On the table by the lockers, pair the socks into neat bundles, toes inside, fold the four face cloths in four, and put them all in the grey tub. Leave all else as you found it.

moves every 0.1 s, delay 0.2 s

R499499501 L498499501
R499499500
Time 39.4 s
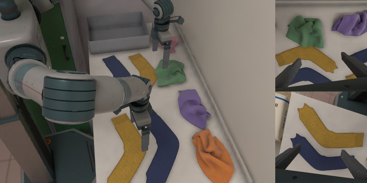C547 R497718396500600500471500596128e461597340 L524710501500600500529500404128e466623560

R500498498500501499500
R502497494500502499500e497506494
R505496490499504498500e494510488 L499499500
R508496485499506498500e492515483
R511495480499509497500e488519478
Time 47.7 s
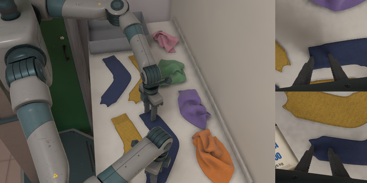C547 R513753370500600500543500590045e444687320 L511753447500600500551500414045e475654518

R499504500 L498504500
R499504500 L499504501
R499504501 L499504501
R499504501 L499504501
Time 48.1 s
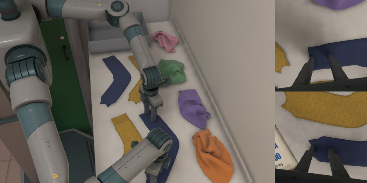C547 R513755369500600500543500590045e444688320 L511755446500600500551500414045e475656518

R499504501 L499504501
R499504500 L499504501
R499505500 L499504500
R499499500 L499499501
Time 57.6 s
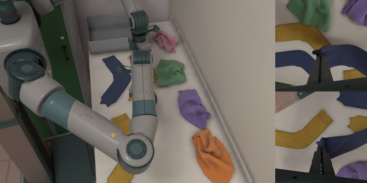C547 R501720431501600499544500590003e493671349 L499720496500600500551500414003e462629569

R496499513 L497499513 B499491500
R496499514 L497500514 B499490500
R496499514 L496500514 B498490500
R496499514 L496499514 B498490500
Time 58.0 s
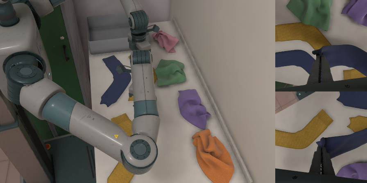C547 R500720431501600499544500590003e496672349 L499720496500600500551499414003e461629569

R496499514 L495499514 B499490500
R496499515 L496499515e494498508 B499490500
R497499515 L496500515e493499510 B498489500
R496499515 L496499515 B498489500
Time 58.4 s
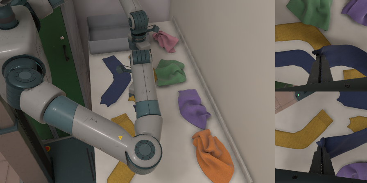C547 R500720431501600499544500590003e499673349 L499720496500600500551500414003e459629568

R495499514 L495499514 B499490500
R495499514 L496499514 B499490500
R496499515 L496499515 B499490500
R496499514 L496499514 B499491500
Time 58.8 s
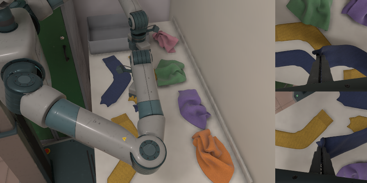C547 R500720431501600499544500590003e502673350 L499720496500600500551500414003e457629567

R496499513 L496499513 B499491500
R496499512 L497499512 B499491500
R497499511 L497499511 B499492500
R497499510 L497499510 B499493500
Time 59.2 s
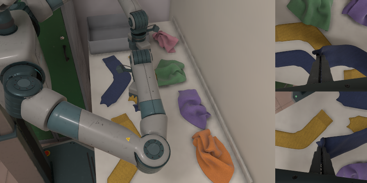C547 R500720431501600499544500590003e504674350 L499720496500600500551499414003e456629566

R497499510 L497499510 B499493500
R497499509 L497499509 B499494500
R497499508 L497499507 B499495500
R497499506 L497499506 B499496500
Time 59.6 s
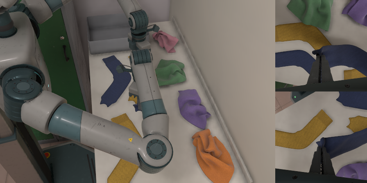C547 R500720431501600499544500590003e506674350 L499720496500600500551500414003e455629566

R498499505 L498500505 B499497500
R499499500 L499499500 B500500500
hold
hold
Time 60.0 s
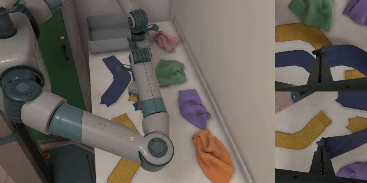C547 R500720433501600499544500590003e507674352 L498720498500600500551500414003e453629566

hold
hold
hold
hold
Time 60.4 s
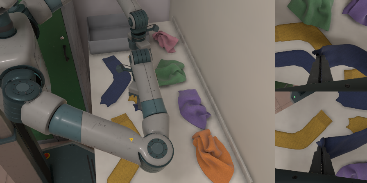C547 R500720432501600499544500590003e507674351 L499720497500600500551500414003e454629566

hold
hold
hold
hold
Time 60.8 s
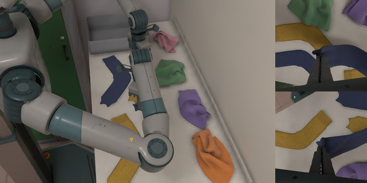C547 R500720432501600499544500590003e507674351 L499720497500600500551500414003e454629566

hold
hold
hold
hold
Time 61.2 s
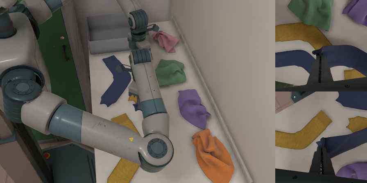C547 R500720432501600499544500590003e507674351 L499720497500600500551500414003e454629566

hold
hold
hold
hold
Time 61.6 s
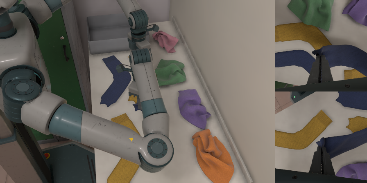C547 R500720432501600499544500590003e507674351 L499720497500600500551500414003e454629566

hold
hold
R499499499 L499499499
R499499498 L500499498 B500501500
R500499496 L500499497 B501502500
B500500500
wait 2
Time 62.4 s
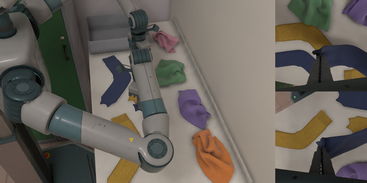C547 R500720432501600499544500590003e507674351 L499720497500600500551500414003e454629566

hold
hold
hold
hold
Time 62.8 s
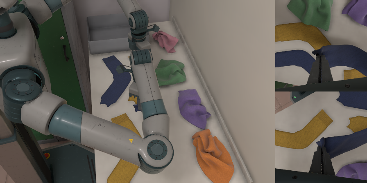C547 R500720431501600499544500590003e507674350 L499720496500600500551500414003e454629565

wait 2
R498500500
Re499499500 L499500500e502500499
Le502499500
Re498496499 Le503497499
Re497496499 Le503496499
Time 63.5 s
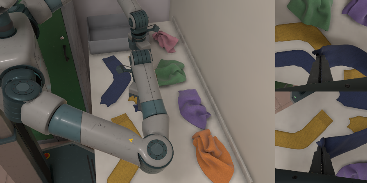C547 R500720431501600499544500590003e506674350 L499720496500600500551500414003e454629565

Re497494498 Le504495499
Re496493498 Le504495499
Re496492498 Le504494498
R499500500e496491498 Le505493498
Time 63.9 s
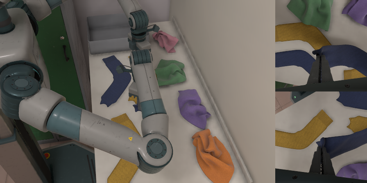C547 R500720431501600499544500590003e505672350 L499720496500600500551500414003e455627565

Re495490498 Le505493498
Re494488497 L498500500e505492498
Re494488497 Le505491498
Re494487498 Le505491497
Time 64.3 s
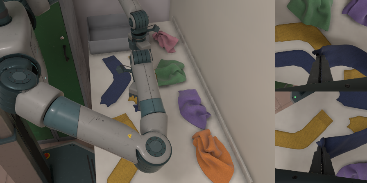C547 R500720431501600499544500590003e504668349 L499720496500600500551500414003e456624564

Re494487498 Le505491497
Re494487498 L499499500e504491497
Re494487498 Le504492497
Re494487499 Le504492497
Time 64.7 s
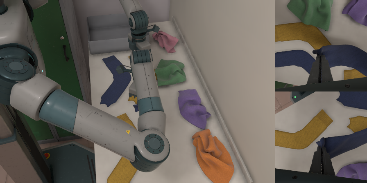C547 R500720431501600499544500590003e502665348 L499720496500600500551500414003e458621564

Re494486499 Le504492497
Re494486499 Le504492496
Re494486499 Le503492496
Re494486500 L499499500e503492496
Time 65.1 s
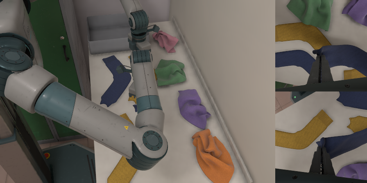C547 R500720431501600499544500590003e500661347 L499720496500600500551500414003e459618563

R499498500e494486500 Le503492496
Re495487500 Le503492496
Re495489500 Le502493496
Re496490501 Le501495497
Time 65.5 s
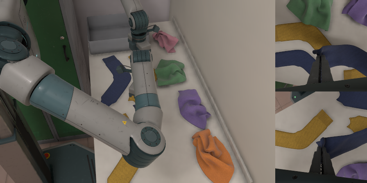C547 R500720431501600499544500590003e498656347 L499720496500600500551500414003e460615562

L499498500
Re498493501 Le501497498
R499498500
hold
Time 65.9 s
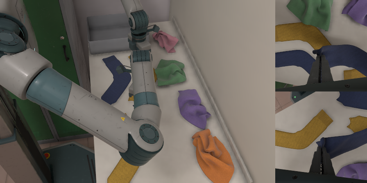C547 R500720431501600499544500590003e497653347 L499720496500600500551500414003e460612561

hold
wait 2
R502498499 L502498499502500497500
R506499497 L505498498504500493500
R512499494 L510499497508500488500
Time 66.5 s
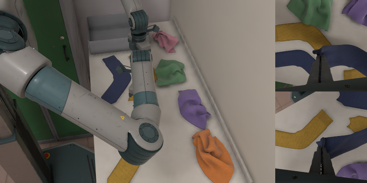C547 R500720431501600499544500590003e496651347 L499720496500600500551500414003e460612561

R516500491 L514499496511500484500
R519499489 L517500495512499481500
R519499489 L518499493512499480500e516504474
R518499490501500500500 L517499494511499481500e515506474
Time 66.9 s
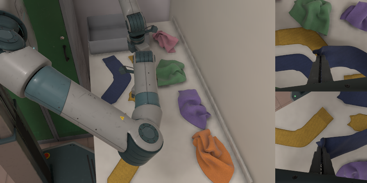C547 R504720429501600499544500590003e496650345 L502720495511599507551500414003e462611557

R516500491 L515498495510500483500
R513500493 L512499496508500486500
R509500495 L508499497506500490500
R505499498 L505499498504500494500
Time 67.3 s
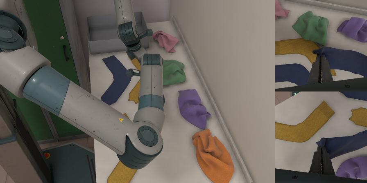C547 R510720426500600500544500590003e495648342 L508720493532593519552500414003e467613550

hold
hold
L499499501500500499500
hold
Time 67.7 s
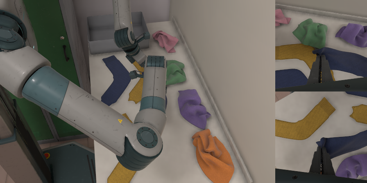C547 R513720424500600500544499590003e495648341 L510720492540589524552500414003e468614546

hold
hold
hold
L498499500e497508504
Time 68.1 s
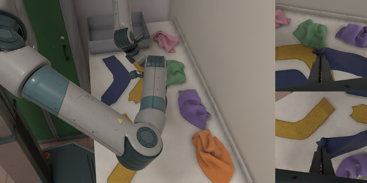C547 R513720424501600500544499590003e495648341 L510720492541588524552500414003e468615546

Le490524512
Le482543518
L499499501e477552520
Le475555517
Le474556512
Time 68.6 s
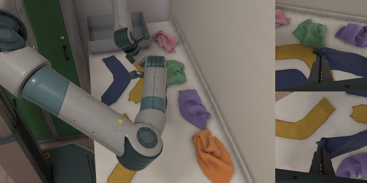C547 R513720424501600500544499590003e495648341 L510720492540589524552500414003e464625551

Le473557507
Le472557503
Le471556499
Le471555495
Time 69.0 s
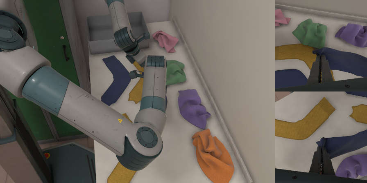C547 R513720424501600500544499590003e495648341 L510720492540589524551500414003e458639554

Le471553490
Le472552486
Le472550482
Le472548478
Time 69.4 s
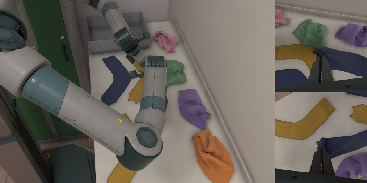C547 R513720424501600500544499590003e495648341 L510720492540589524551500414003e448657553

Le472546474
Le473544471
Le473542468
Le474540464
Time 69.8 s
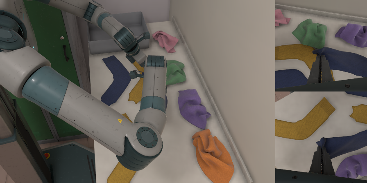C547 R513720424501600500544499590003e495648341 L511720492540589523551500414003e439673547

Le475537461
Le476535458
L498499501e477532455
Le478529452
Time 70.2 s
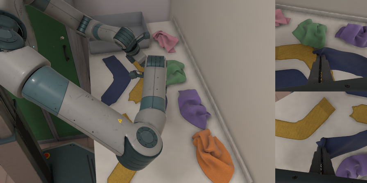C547 R513720424501600500544499590003e495648341 L511720492540589523551499414003e430687536

Le479525449
L499499501e480522446
Le482518444
Le487512456
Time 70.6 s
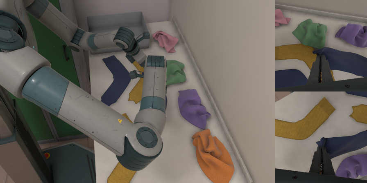C547 R513720424501600500544499590003e495648341 L510720492540589523551499414003e421697522

hold
L499499501
hold
hold
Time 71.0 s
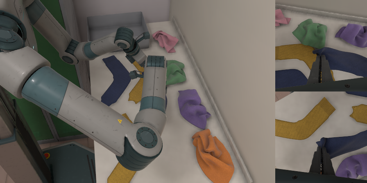C547 R513720424501600500544499590003e495648341 L510720492540588524551500414003e415702507

hold
hold
R495498508 L495499508
R491499517 L491499517
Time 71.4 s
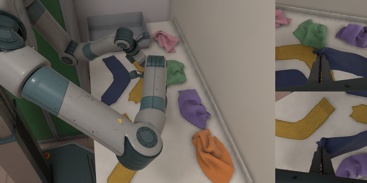C547 R513720424501600500544499590003e495648341 L510720492540588524552500414003e415702506

R485499531 L485500531501500499500
R481499541499500501500 L481499542
R478499548 L479499549
R477498549e509510547 L478499549501500499500
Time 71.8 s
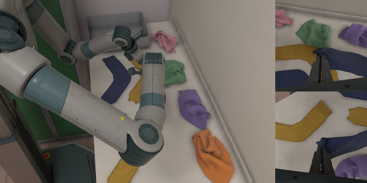C547 R510720430500600500544499590003e496649345 L508720498541588525551500414003e413703509

R478499546e507508544 L479500546
R481499540 L481499541501500498500
R485499532 L484499533
R488499524 L488499524
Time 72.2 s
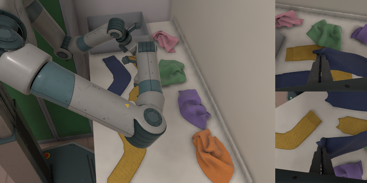C547 R503720448499600500544501590003e500653363 L501721516542587525551500414003e403704522

R492499515 L493499514
hold
L498499502
hold
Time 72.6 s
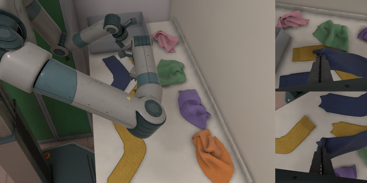C547 R501720454500600500544500590003e501655370 L498720522543587525551500414003e399704527

hold
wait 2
R499499499 L499499499
hold
hold
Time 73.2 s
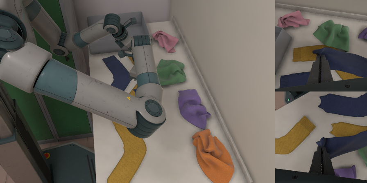C547 R501720455500600500544500590003e501655370 L498720523543587525551500414003e399704527

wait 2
L500499500
L501498499e503501495
L504496498500500499500e504504484
L505494497500501498500e504507471
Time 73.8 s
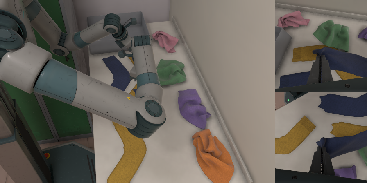C547 R501720454500600500544500590003e501655370 L498720522543587525551500414003e399704527

L506494497e503508458
R499499499 L504495499501500498500e503508449
L500498501e502507444
L496501502501499500500e501505445
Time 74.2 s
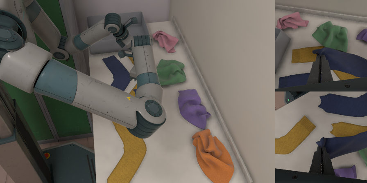C547 R501720454499600500544500590003e501655370 L500719522544586525550499414003e399706519

L493504503501499501500e501502450
L491505503501499502500e501500460
L493504502e502500474
L495502501500499501500e502500486
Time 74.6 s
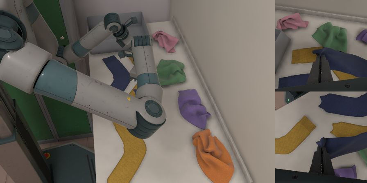C547 R501720454499600500544500590003e501655370 L500719522544586525551499414003e399708501

hold
hold
hold
hold
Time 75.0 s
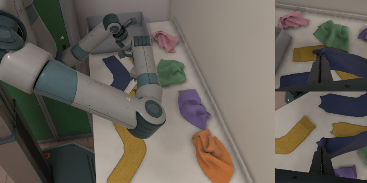C547 R501720454499600500544500590003e501655370 L498720523543587526552500414003e399708494

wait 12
R495501507 L495501508
R490502515 L490502516
R482504527 L484504528501500499500
R477505536 L479505537
R473506543e496509544 L475506544501500498500
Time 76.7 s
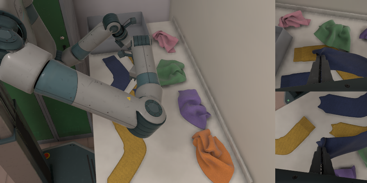C547 R500721456499600500544500590003e501656371 L497721525543587526552500414003e398708495

R473506544 L474506545
R474505541 L476506542501500498500
R477505536 L478505537
R481503528 L483503529
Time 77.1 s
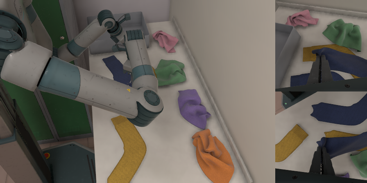C547 R491723471499600499544501590003e499660388 L490723540544586526552500414003e388710505

R486502521 L487502522
R491501512 L492501513501500500500
hold
hold
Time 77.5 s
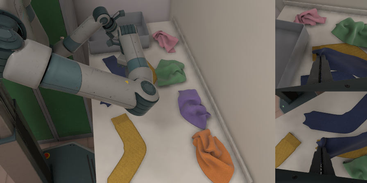C547 R486725480500600500544501590003e497662397 L485725550545585527552500414003e384710510

hold
hold
hold
hold
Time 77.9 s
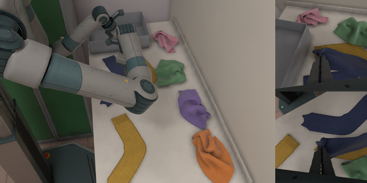C547 R485725481500600500544500590003e497662397 L484725551545585527551500414003e383710511

R500499499
L500499498
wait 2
L499499499
hold
